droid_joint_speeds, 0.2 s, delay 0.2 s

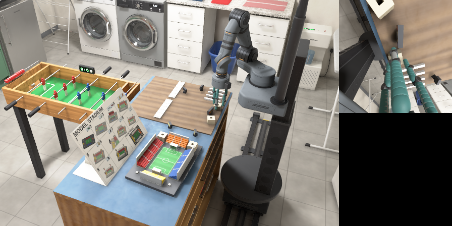R joints 38 -104 21 143 -4 19 -59, 277 120 42, 0 0 -100, 87 50 0, 49. Torso joints 756. Base. Camera -78 1717 1173, 31 -74 -60, -92 -39 1

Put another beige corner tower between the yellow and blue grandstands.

[-0.08, 0.07, -0.24, -0.03, -0.09, 0.31, -0.05, 0.69, 0.000, 0.000, 0.000, 0.00]
